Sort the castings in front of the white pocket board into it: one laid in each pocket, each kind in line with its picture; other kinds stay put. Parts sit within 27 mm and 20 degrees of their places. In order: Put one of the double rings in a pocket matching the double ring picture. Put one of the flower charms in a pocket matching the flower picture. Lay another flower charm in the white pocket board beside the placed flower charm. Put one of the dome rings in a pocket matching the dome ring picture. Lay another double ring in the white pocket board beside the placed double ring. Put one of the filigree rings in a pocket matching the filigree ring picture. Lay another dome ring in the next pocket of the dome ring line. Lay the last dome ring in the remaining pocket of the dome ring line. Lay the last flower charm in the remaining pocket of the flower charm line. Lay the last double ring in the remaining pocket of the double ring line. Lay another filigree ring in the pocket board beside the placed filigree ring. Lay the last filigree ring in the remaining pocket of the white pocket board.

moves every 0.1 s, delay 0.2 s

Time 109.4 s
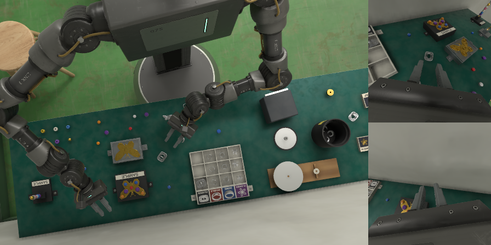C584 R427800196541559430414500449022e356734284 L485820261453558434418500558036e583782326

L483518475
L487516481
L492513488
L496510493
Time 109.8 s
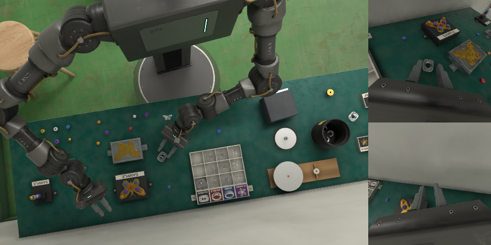C584 R427801196541559430414500449022e356734284 L478826251452558434419500559036e573781320

L497508496
hold
hold
hold
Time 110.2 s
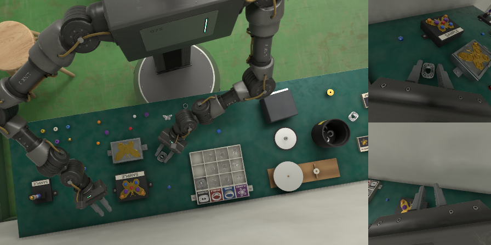C584 R427800196541559430414500449022e356734284 L475831247452558434419500559036e568781319

L500500500
hold
L500500500500500500479
hold
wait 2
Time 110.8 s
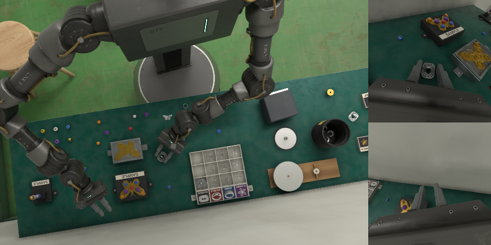C584 R427800196541559430414500449022e356734284 L475831247453558434419500559034e568781319

hold
L500500500500500500493
L500500500500500500504
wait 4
L500492500
L503483499500502500500
L512475496500506500500
L522474493500511500500
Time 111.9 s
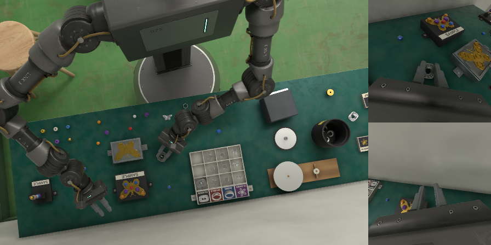C584 R427800196541559430414500449022e356734284 L475830247452558434419500559021e568781318

L534477488500515501500
L543484485500518501500
L546492484500520500500
L547496483501520500500
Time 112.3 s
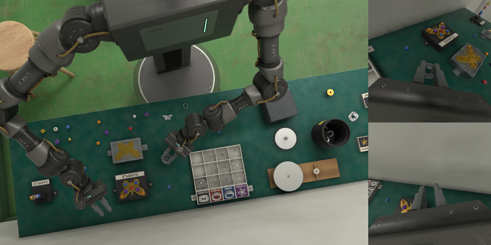C584 R427800196541559430414500449022e356734284 L483821244444558441427501569021e580775314

L546500484501520500500
L546503484500519500500
L540508487500515500500
L530514490500510500500
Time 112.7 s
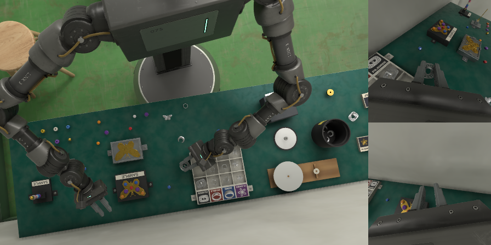C584 R427800196541559430414500449022e356734284 L501819238430558458449500586021e595762308

L516519495500505500500
L505521498
L500519501500501500500
L500514500
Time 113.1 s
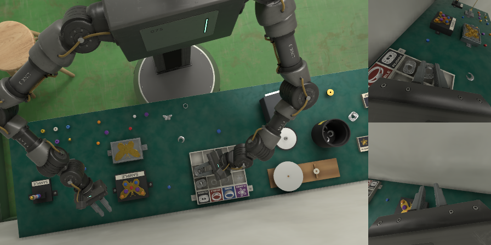C584 R427800196541559430414500449022e356734284 L514824233424558470463500593021e596757304

L500508500
hold
hold
hold
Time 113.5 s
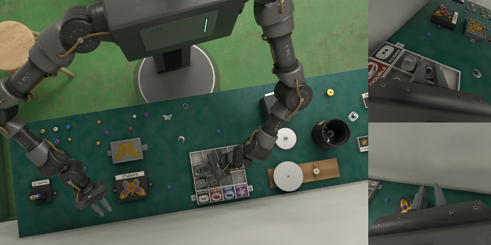C584 R427800196541559430414500449022e356734284 L514830233424558471464500593021e592759304

L500499500500500500510
L500500500500500500506
hold
hold
L500495501
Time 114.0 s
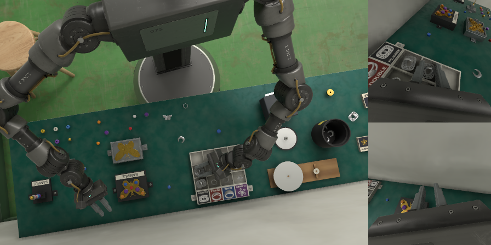C584 R427800196541559430414500449022e356734284 L514830233424558470464500593027e592759304

L500487500
L504477501500498500500
L509469504500496500500
L521467511500492500500
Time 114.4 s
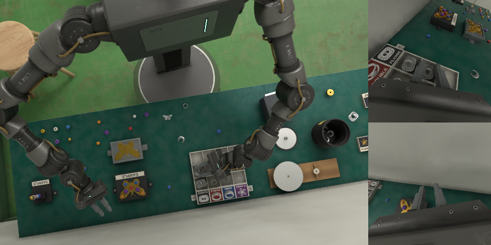C584 R427800196541559430414500449022e356734284 L514827233424558470464500593027e594758304

L534471518500489500500
L545480524500487500500
L550486525500486500500
L551491526500484501500
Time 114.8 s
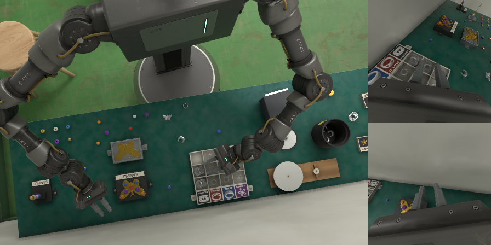C584 R427801196541559430414500449022e356734284 L524815238429558461452500588027e607755311

L552495527500482501500
L553497528500481500500
L552498527500481500500
L551498526500481501500
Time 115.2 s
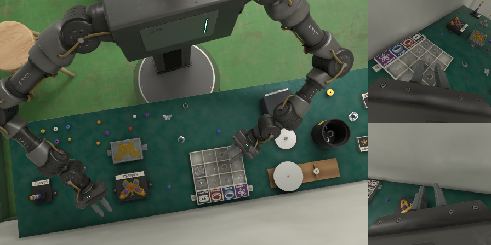C584 R427801196541559430414500449022e356734284 L545811249440558446433500574027e625753331

L550499525500480500500
L549499524500480500500
L547498524500480500500
L548498524499480500500
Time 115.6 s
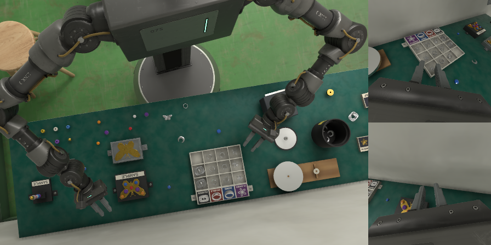C584 R427800196541559430414500449022e356734284 L566810259457558431415500553027e635750351

L547499524499480500500
L546499523500480500500
L546498523500480500500
L546498523500480500500
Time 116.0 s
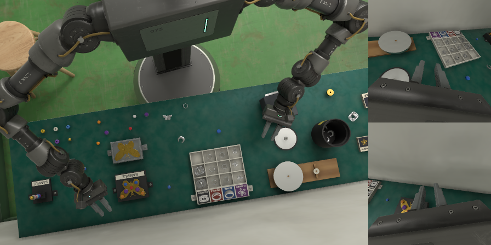C584 R427800196541559430414500449022e356734284 L585810269477558422404500528027e640745367

L546499524500480500500
L546499524500480500500
L547498524500480499500
L548498524500480499500
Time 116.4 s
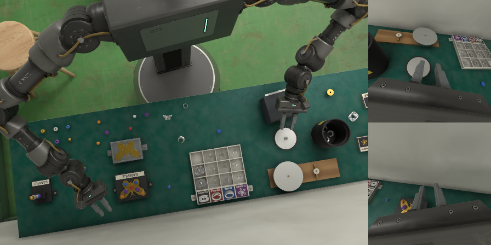C584 R427800196541559430414500449022e356734284 L604809279500558419400499500027e642739378

L549498525499480500500
L550499526499480500500
L551498527500480500500
L553498527500480499500
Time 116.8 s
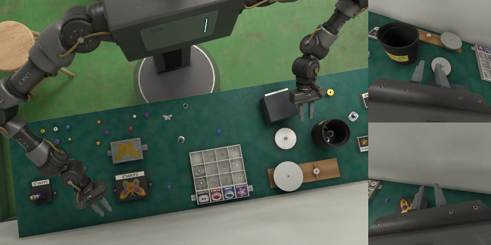C584 R427800196541559430414500449022e356734284 L624808289522558422404499472027e643733385

L555498528500481499500
L555502528500481500500
L556505526500482500500
L552513520500485500500
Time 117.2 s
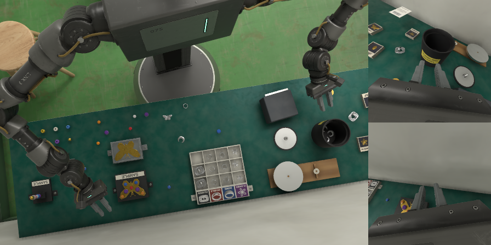C584 R427800196541559430414500449022e356734284 L646807300543558430415500447027e645726389

L546521512501487500500
L534524504501490500500
L521522498500493500500e497519491
L509516497500496499500e498513492
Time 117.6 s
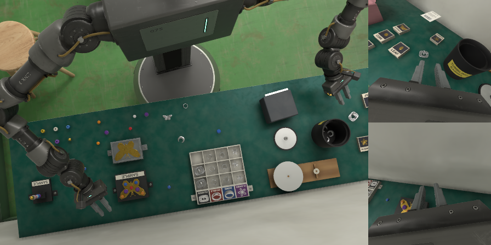C584 R427800196541559430414500449022e356734284 L666814307556558441428500431027e645724390

L502507498e499508495
hold
hold
L500500500
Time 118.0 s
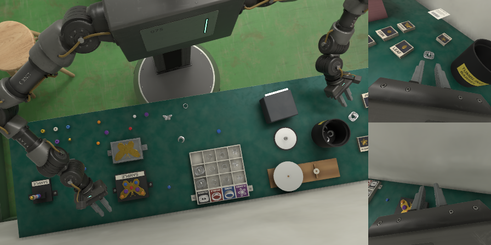C584 R427801196541559430414500449022e356734284 L670819306560557444431500427027e644730387

L501501499500500501506
L505502495
L510504490
L517509484500499500500
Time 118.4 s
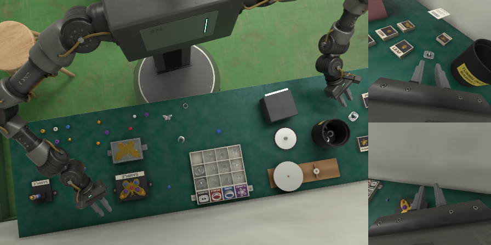C584 R427800196541559430414500449022e356734284 L670819306559558444431500427028e644730387

L523513479
L526516477500499500500
L524518479500499500500
L518516484
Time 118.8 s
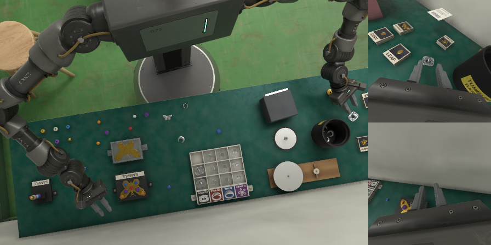C584 R427800196541559430414500449022e356734284 L678823299560558444432500427033e643735383

L511513489500499500500
L506510494
L504508497
L502505498
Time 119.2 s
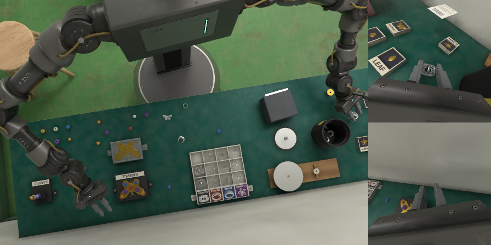C584 R427800196541559430414500449022e356734284 L685830293560558445433499426033e641742377

hold
hold
hold
hold
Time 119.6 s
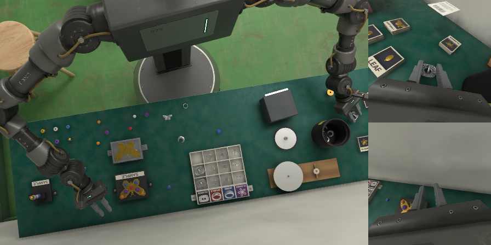C584 R427800196541559430414500449022e356734284 L685832292560558445433500426033e640745375

hold
L500500500500500500467
hold
hold
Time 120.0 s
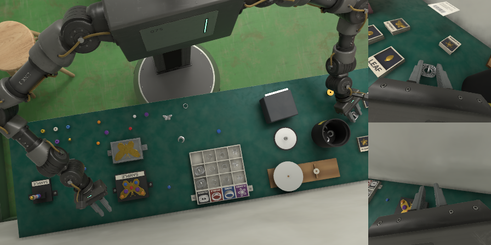C584 R427800196541559430414500449022e356734284 L685831292560558445433500426033e640745375

hold
hold
hold
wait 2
L500491500
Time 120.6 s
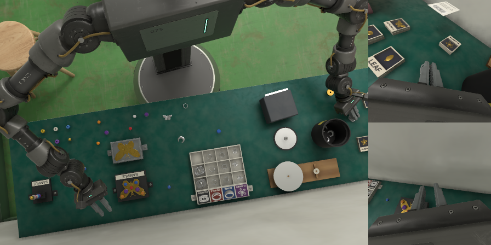C584 R427800196541559430414500449022e356734284 L685831292560558445433500426005e640745375

L500481500500501500500
L498466499500502500500
L494457498500503500500
L489449494500504500500
L482448491500506500500
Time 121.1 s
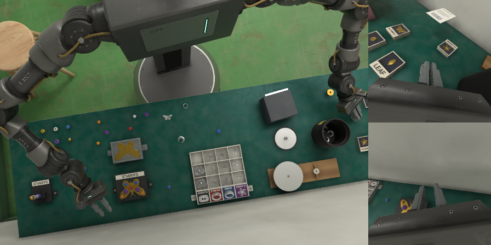C584 R427800196541559430414500449022e356734284 L685825292560558444432500427005e642739378

L472451486500507500500
L463458482500507500500
L455469478500507500500
L451479475500507500500
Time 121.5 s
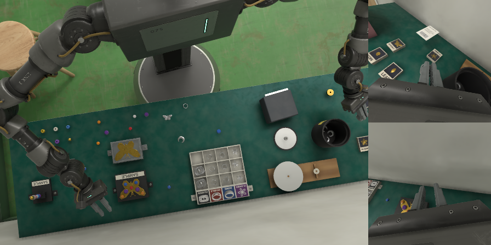C584 R427800196541559430414500449022e356734284 L678804288556558440427500432005e646725383

L447490473500507500500
L446496473500508500500
L446502473500508500500
L446505474500509500500
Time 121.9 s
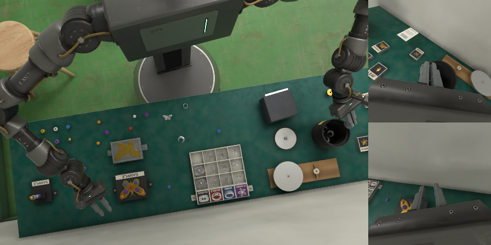C584 R427800196541559430414500449022e356734284 L658794279550558435421500439005e647725381

L445507474500509501500e491528477
L445508476500509500500e490527476
L444508477500509500500e487530476
L443508479499509500500e485532477
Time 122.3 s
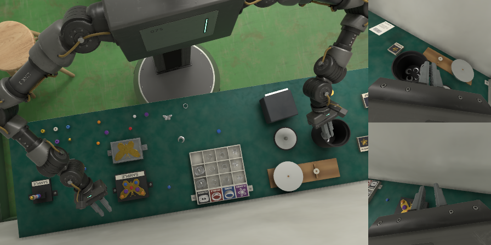C584 R427800196541559430414500449022e356734284 L636796268542558430414500449005e644736373

L443508481499509501500
L443507482500509500500
L442507483500509500500
L441508484500509500500
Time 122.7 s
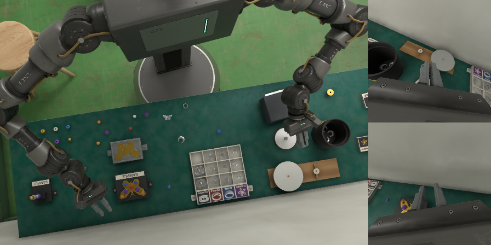C584 R427801196541559430414500449022e356734284 L613799260532558425408500460005e638748363

L442508486500509500500
L442508488500509500500
L441508489499508500500
L441507491499508500500
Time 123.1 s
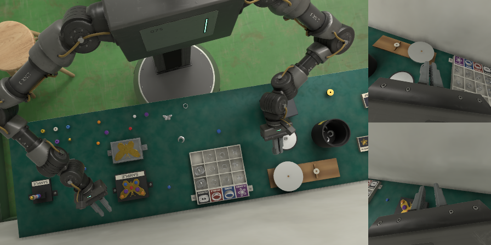C584 R427800196541559430414500449022e356734284 L589802253523558422404500472005e628761352

L440507492500508500500
L440508493500508500500
L440508494500508500500
L440508495500507500500
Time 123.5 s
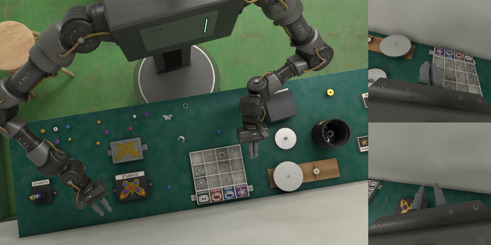C584 R427800196541559430414500449022e356734284 L565806249513558419401500484005e614771341

L440509495500507500500
L440511495500506500500
L443515495500506500500
L445519496500506500500
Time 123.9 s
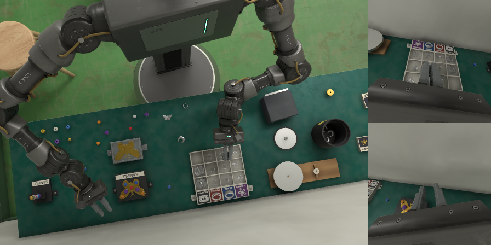C584 R427800196541559430414500449022e356734284 L540809247505558418400500494005e598778331

L455525497500505500500
L467530498500504500500
L483530499
L494527501
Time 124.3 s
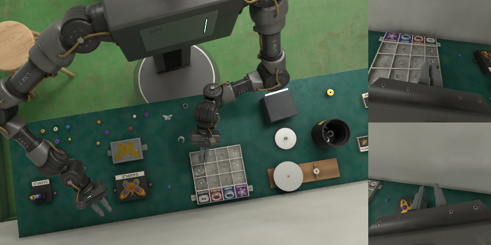C584 R427800196541559430414500449022e356734284 L518817245499558418400500502005e581783326

L500520501
L501515501
L501508500
hold
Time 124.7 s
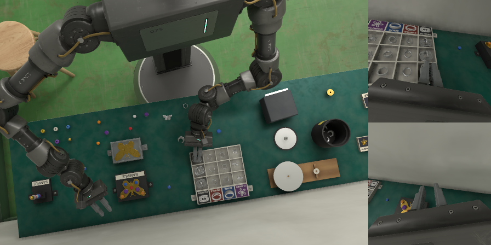C584 R427800196541559430414500449022e356734284 L514828245497557418400500504005e576786329

hold
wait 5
L501500500500500500517
hold
hold
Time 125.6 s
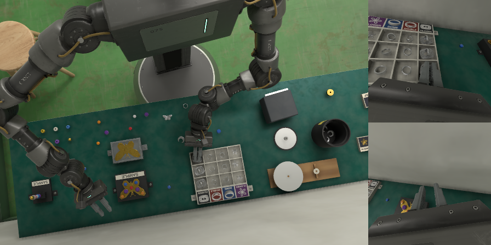C584 R427800196541559430414500449022e356734284 L514830245497557418400500504005e576786330

hold
hold
hold
L500496500
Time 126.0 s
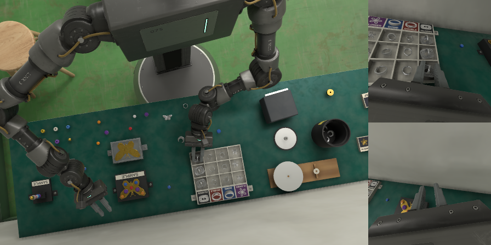C584 R427800196541559430414500449022e356734284 L514830245497558418400500504022e576786330

L500490500
L500480500501500500500
L499471501502500500500
L500463504504500500500e511486481
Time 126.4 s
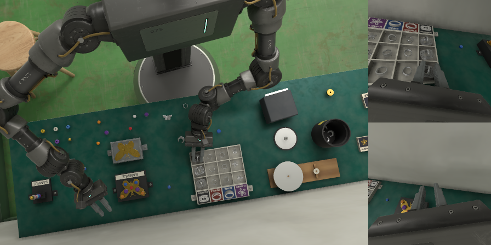C584 R427800196541559430414500449022e356734284 L514828245497558418400500504022e577786329

L500458510507500500500e517473466
L500457518509500500500e521459451
L501462528510500500500e519449445
L502470535510500499500e514447450
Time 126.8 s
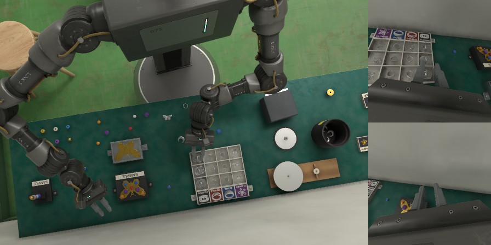C584 R427800196541559430414500449022e356734284 L514814247497562422400500504022e581780321

L502480537509500499500e508454461
L502489534507500499500
L502495527
L501498516503499500500
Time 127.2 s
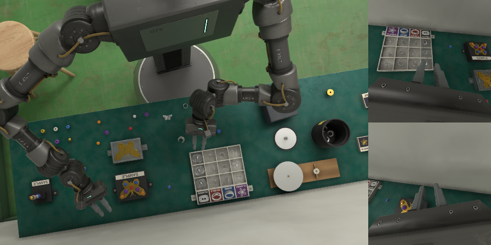C584 R427800196541559430414500449022e356734284 L514801259497571430400500505022e587759301

L501499507
L500500503501500500500
hold
hold
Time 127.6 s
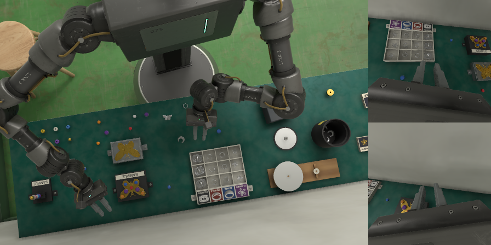C584 R427800196541559430414500449022e356734284 L515800267497574433400500504022e587753297

hold
hold
hold
L499501500
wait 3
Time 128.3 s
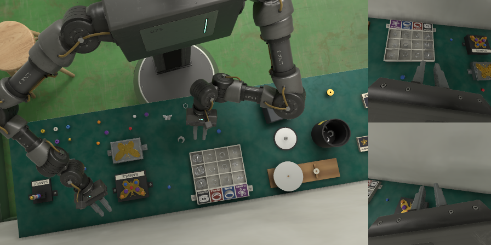C584 R427800196541559430414500449022e356734284 L515800267497574433400500504022e587753297

hold
hold
hold
hold
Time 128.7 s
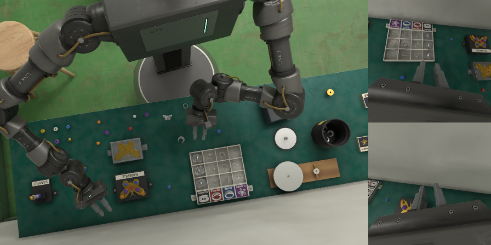C584 R427800196541559430414500449022e356734284 L515800267497574433400500504022e587753297

hold
hold
hold
hold
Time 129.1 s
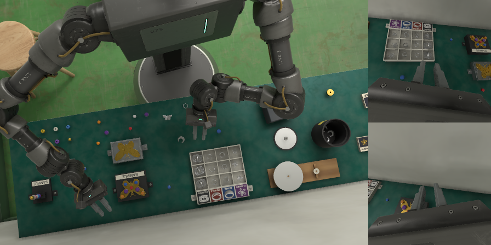C584 R427800196541559430414500449022e356734284 L515800267497574433400500504022e587753297

done
